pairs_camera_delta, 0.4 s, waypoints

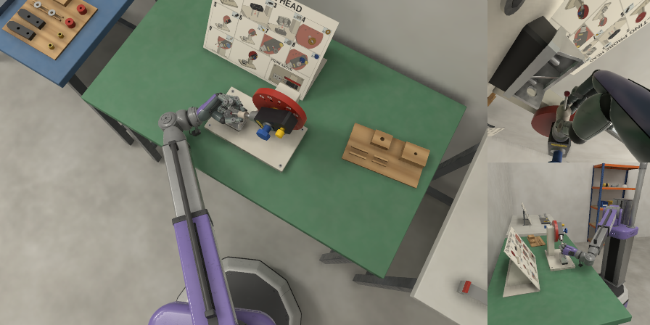R -8 -155 1155, 90 33 -27, 37 -92 10, 16, tips 15 28 122, 23 60 122, 6 58 122, -8 29 65, -16 31 56. Base. Camera 1201, -1 -27 -96

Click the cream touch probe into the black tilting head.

position x=+8 y=+2 z=-9 rotation rx=+0.8 ry=+1.0 rz=+0.8 grip=-14 thumb thumb_x=+0 thumb_y=+22 thumb_z=-8 index index_x=-1 index_y=-9 index_z=-3 middle middle_x=-1 middle_y=-12 middle_z=-6 ring ring_x=+0 ring_y=+0 ring_z=-1 little little_x=+1 little_y=+0 little_z=+1 | base forward=+0 left=+0 turn_left=+0.0
